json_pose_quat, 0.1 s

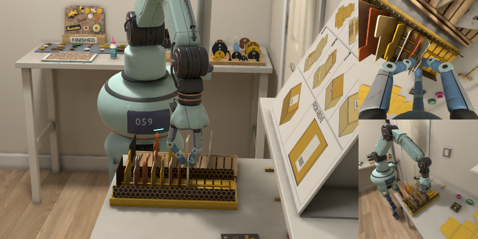R 584 48 104, 2 -1 -100, 21 98 0, 13, tips 0 -15 146, 12 7 146, -12 7 146. Base. Camera 1928 -191 689, -93 15 -33, 15 99 1
{"arm": {"position": [0.584, 0.048, 0.104], "rotation": [0.011, 0.107, 0.994, -0.003], "gripper": 0.013, "thumb": [0.000, -0.015, 0.146], "index": [0.012, 0.007, 0.146], "middle": [-0.012, 0.007, 0.146]}, "base": [0.000, 0.000, 0.000]}

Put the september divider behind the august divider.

{"arm": {"position": [0.581, 0.047, 0.121], "gripper": 0.014, "thumb": [0.000, -0.015, 0.147], "index": [0.012, 0.008, 0.146]}}
